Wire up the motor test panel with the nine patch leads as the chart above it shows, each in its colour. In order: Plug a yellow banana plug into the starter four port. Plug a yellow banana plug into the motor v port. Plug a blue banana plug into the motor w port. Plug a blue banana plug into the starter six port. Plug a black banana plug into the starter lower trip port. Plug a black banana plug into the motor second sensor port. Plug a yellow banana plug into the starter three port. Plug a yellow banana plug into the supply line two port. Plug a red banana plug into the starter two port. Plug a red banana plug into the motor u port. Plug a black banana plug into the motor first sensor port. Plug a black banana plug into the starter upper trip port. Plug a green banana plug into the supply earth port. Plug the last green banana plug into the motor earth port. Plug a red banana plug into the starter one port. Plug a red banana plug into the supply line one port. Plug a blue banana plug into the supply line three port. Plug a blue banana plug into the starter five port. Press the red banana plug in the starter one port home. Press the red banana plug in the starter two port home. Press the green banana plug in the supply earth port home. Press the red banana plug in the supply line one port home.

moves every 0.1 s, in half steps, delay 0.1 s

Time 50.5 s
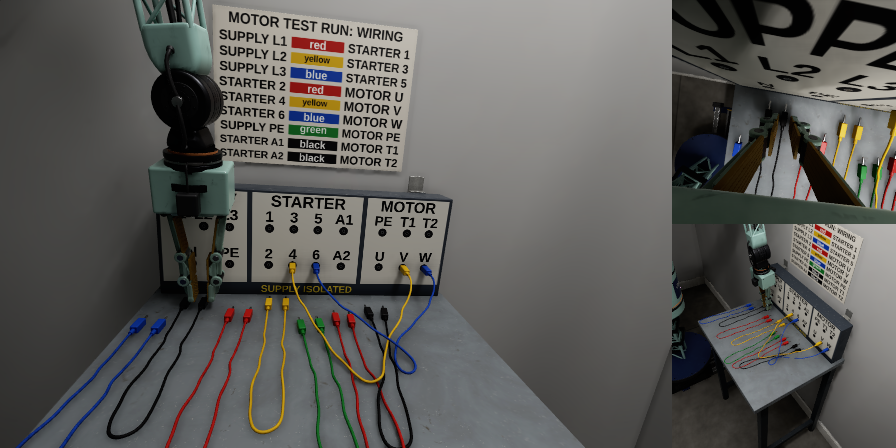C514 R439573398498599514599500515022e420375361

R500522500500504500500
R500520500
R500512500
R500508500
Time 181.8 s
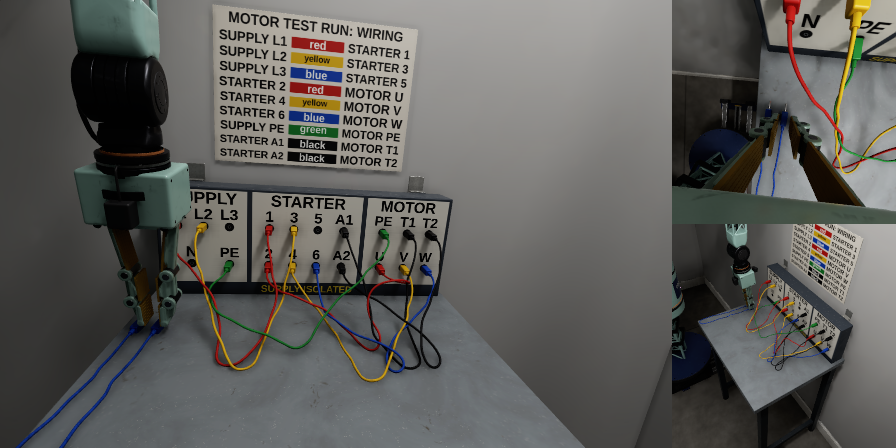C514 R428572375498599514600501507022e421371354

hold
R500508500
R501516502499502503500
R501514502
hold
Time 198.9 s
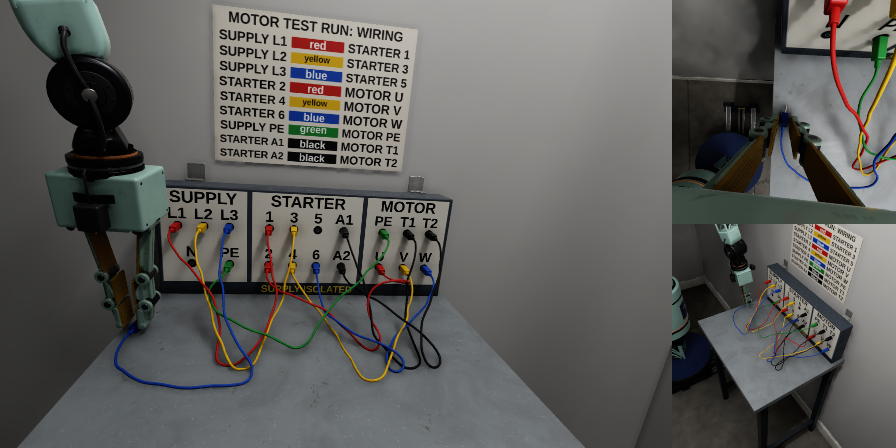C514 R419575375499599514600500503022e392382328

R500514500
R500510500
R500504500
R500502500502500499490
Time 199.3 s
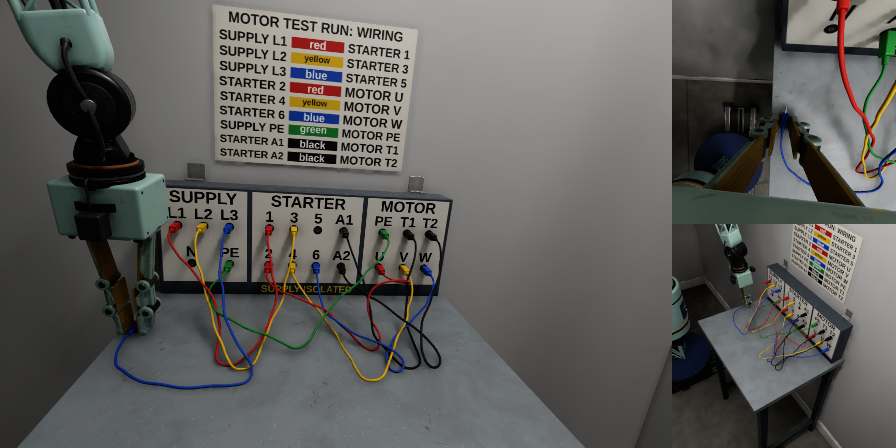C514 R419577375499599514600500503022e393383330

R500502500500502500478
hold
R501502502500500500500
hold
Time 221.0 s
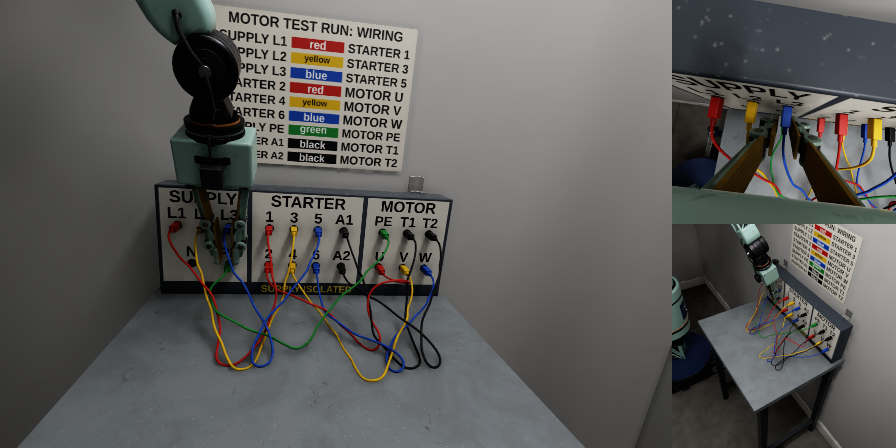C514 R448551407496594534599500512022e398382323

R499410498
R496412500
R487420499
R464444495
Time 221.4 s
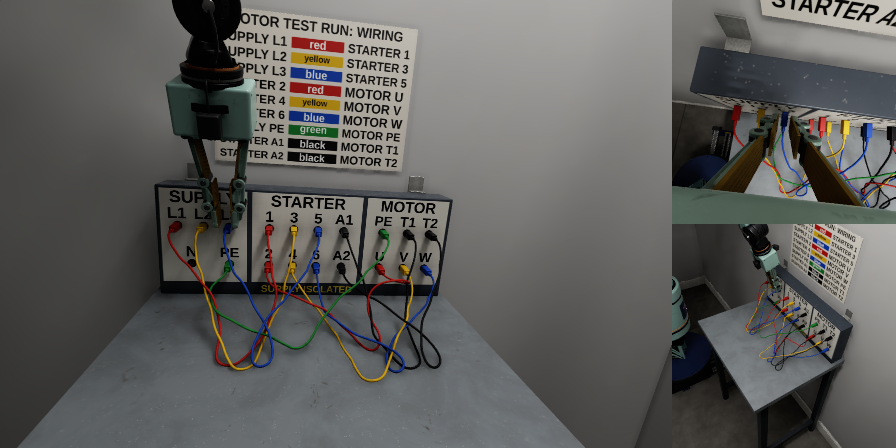C514 R447533406496594534599500512022e389375314

R439470494
R419490492
R412498490
R421512491
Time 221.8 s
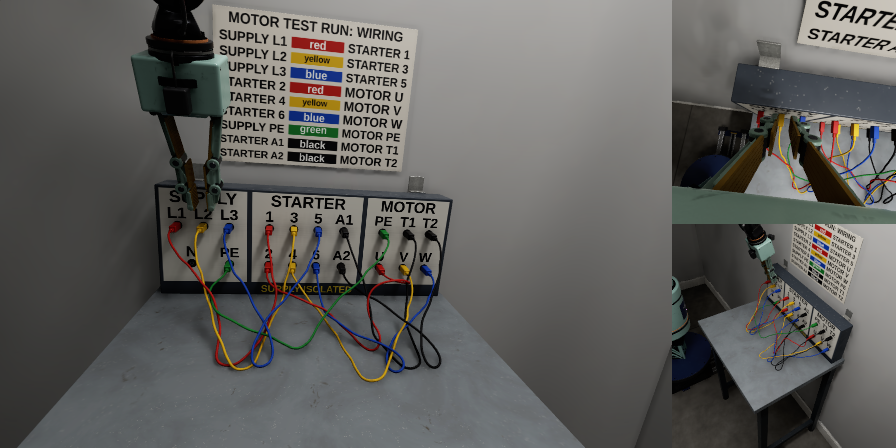C514 R433529405497594534599499512022e378371309

R437528493
R462546498
R483554500
R498552501
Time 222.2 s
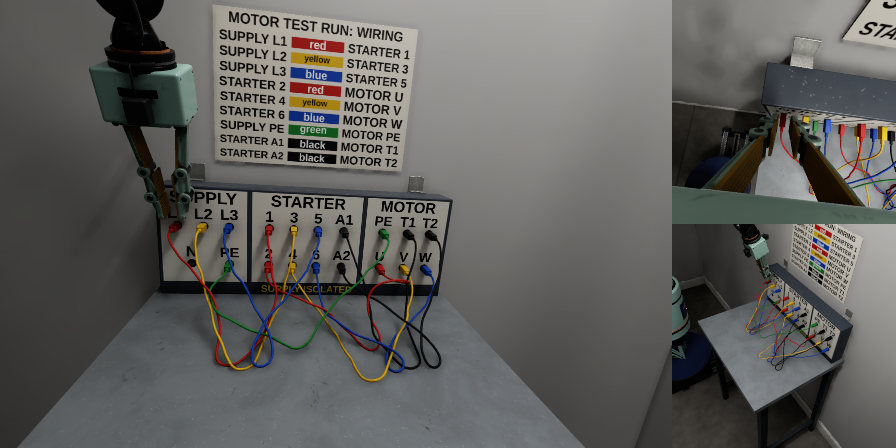C514 R424537404497594534599499512022e377371311

R500540500
R500522500
R500514500
hold
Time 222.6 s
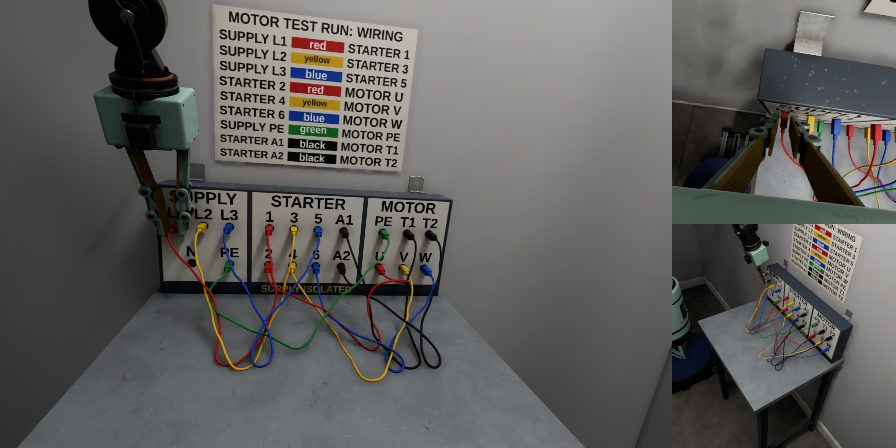C514 R423543404496594534599500512022e380373315

hold
hold
R500500500500500500478
hold
hold
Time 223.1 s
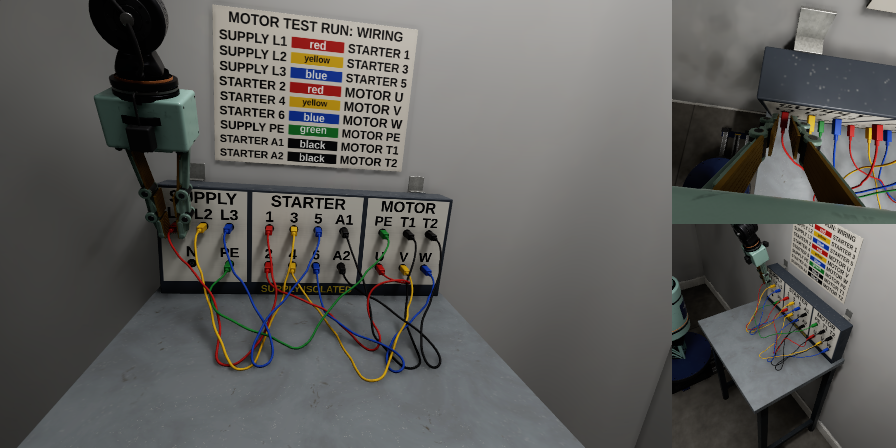C514 R424543404496594534599500512021e380373315

hold
hold
hold
R499500503
R499500509
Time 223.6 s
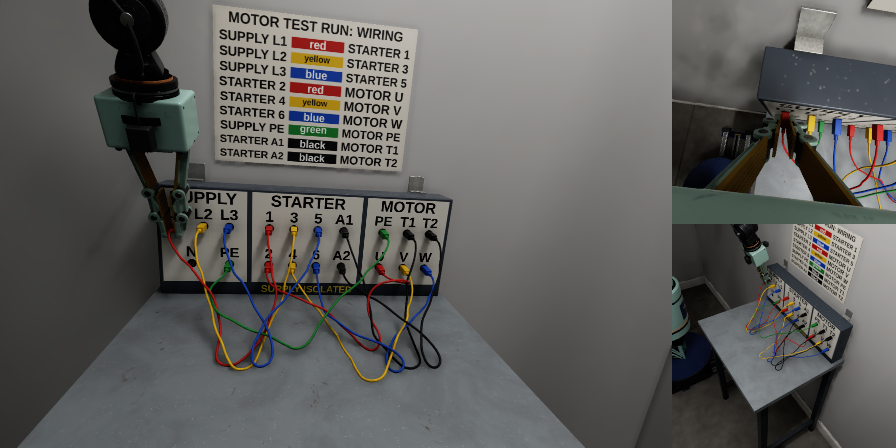C514 R424543404496594534599500512012e380373316

R498500512
R498500512
R499500509
R500500500
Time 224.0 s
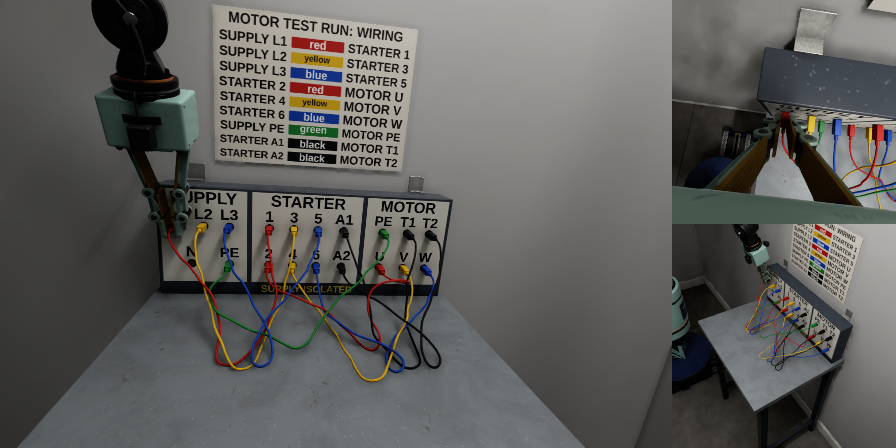C514 R423543404496594533599500512012e380374316

R501500497
R501500497
hold
hold
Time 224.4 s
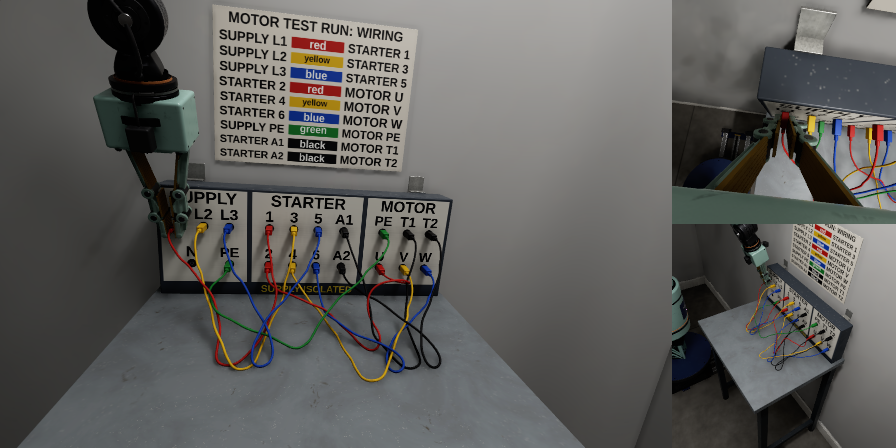C514 R423543404496594533599500512012e380373316

R499500498502500499510
hold
hold
hold
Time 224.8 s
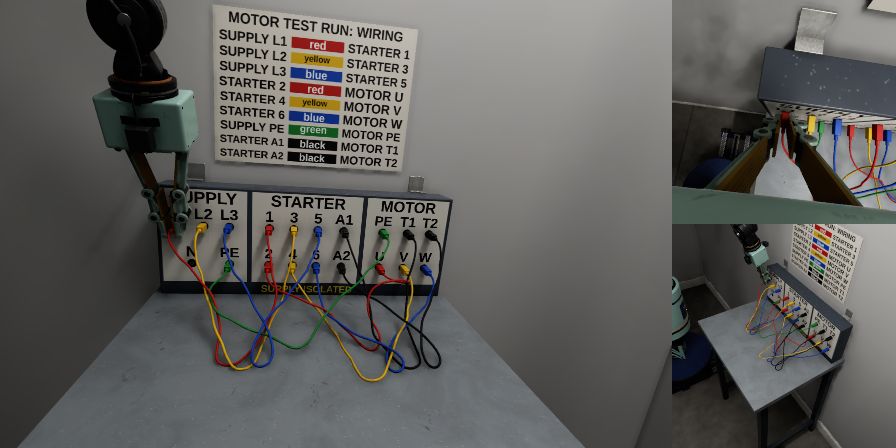C514 R423543404496594534599500512022e380373315

hold
hold
R502490499
R500472496498500501500
R502446488496500500500
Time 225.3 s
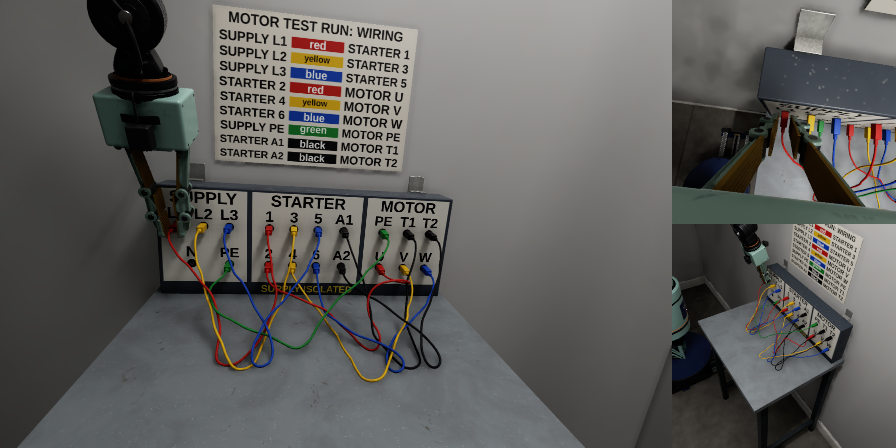C514 R424541403496594534599500512022e379373314

R503422486493500499500
R511408474493500499540
R522410459491500499540
R537420442488500498540
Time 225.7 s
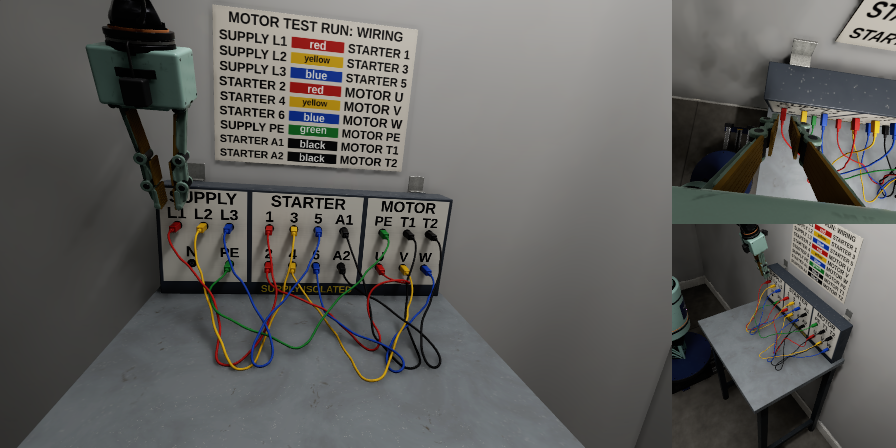C514 R426524398497596529599499512030e371368302

R547436429487500499540
R555448422485500500537
R559454416485500500500
R558456418487500499500
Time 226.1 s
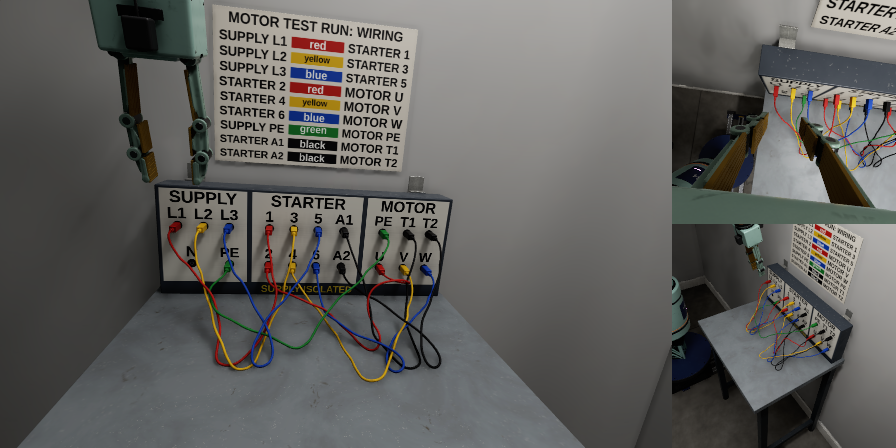C514 R436512383497598522599500512075e369365293

R555456417486500497500
R550462426
R541470440490500497500
R530478458
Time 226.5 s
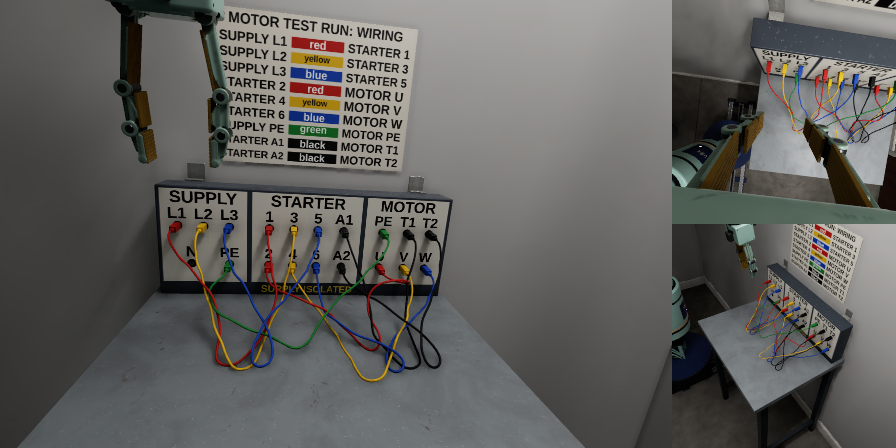C514 R446504367498599517599500512081e368364287

R518488475493500499500
R508494488
R503500497
hold
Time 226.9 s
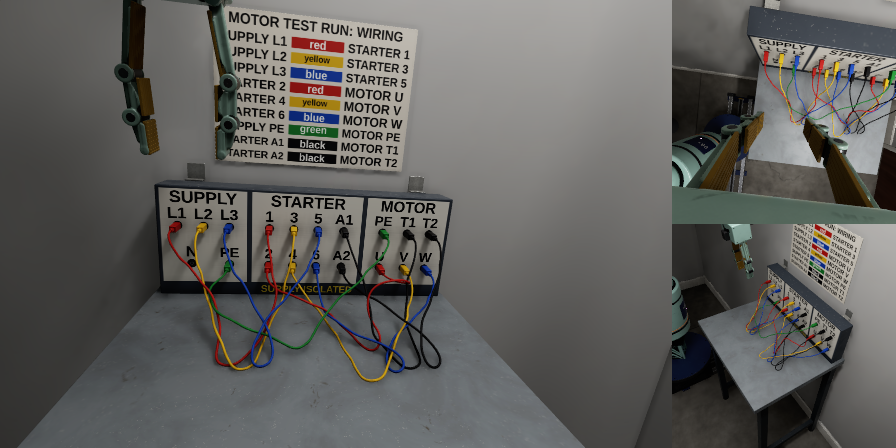C514 R448502364498599514599500512081e368364287

R500500500
hold
hold
hold
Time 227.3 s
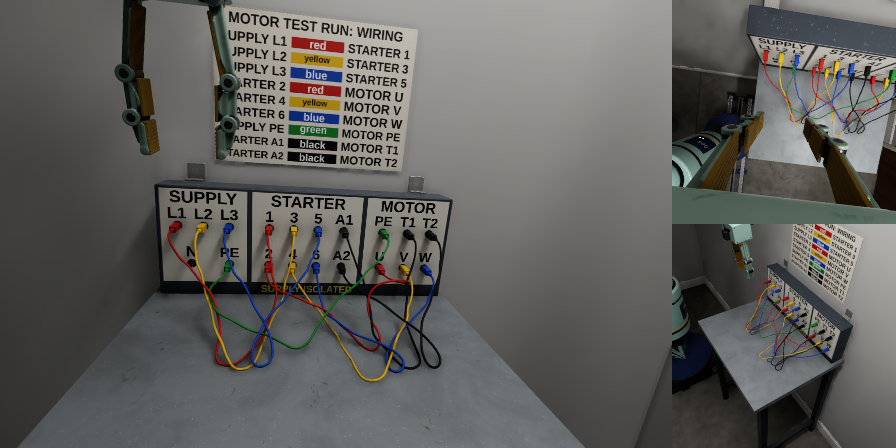C514 R448502364498599514599500512081e368364287

hold
hold
hold
hold
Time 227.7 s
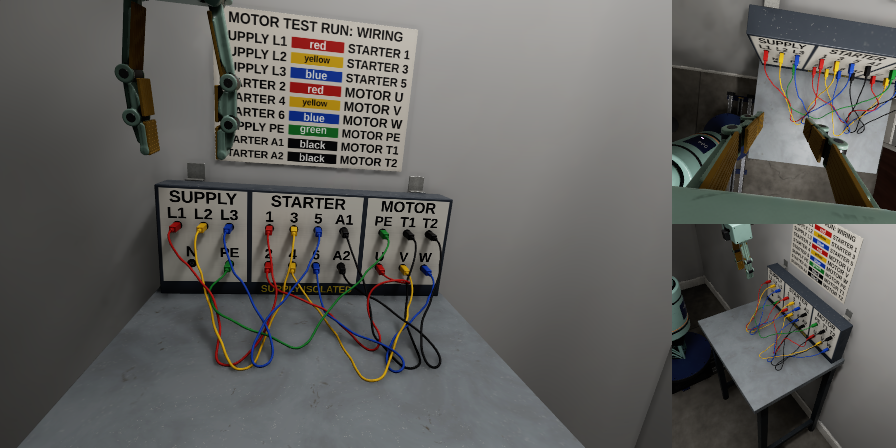C514 R448502364498599514599500512081e368364287

hold
hold
hold
hold
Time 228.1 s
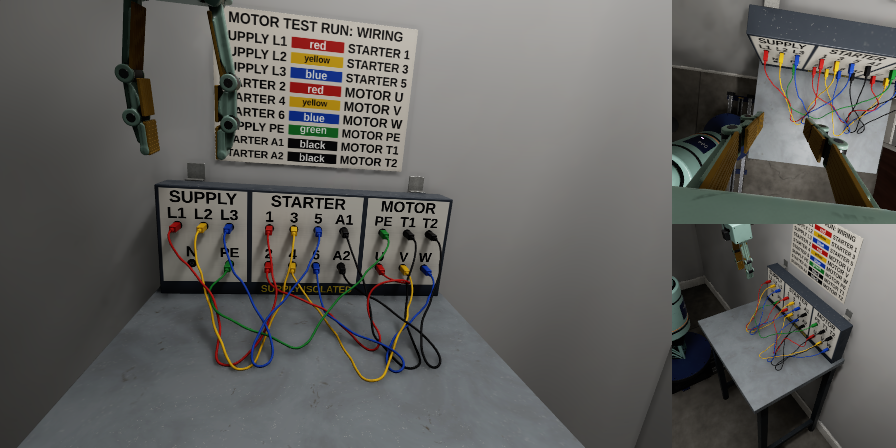C514 R448502364498599514599500512081e368364287

done
